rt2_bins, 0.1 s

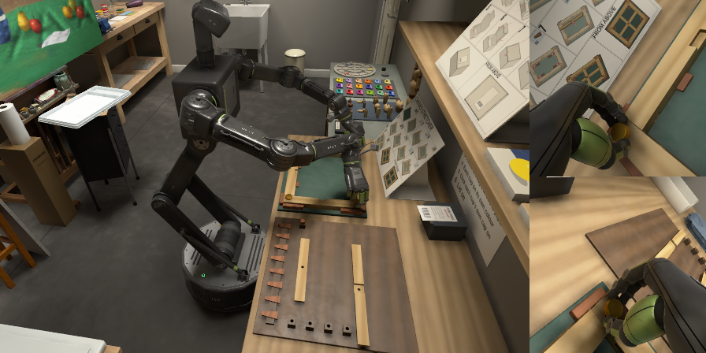R 617 -179 53, 0 -1 -100, 40 -92 1, 20, tips 15 30 124, 24 65 126, 5 65 126, -10 43 56, -22 42 51. L 603 178 54, -1 1 -100, -91 41 1, 20, tips 13 -32 124, 24 -65 125, 5 -68 125, -10 -42 56, -22 -41 51. Base. Camera 470 -1186 926, -16 77 -61, 98 18 -3

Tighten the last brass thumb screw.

0 127 128 128 129 128 160 182 128 127 128 128 129 128 128 130 128 128 128 128 128 128 128 128 127 128 128 128 162 186 128 129 128 127 127 128 128 127 128 128 128 128 128 128 128 128 128 128
